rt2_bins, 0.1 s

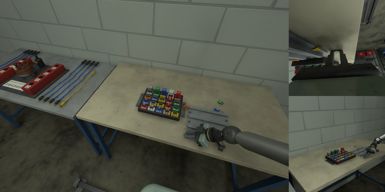R 423 44 12, 19 69 -70, -97 26 -1, 18. Base. Camera 10 173 688, 67 20 -71, 28 -96 0

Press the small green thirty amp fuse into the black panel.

0 128 128 135 128 128 129 255 128 128 128
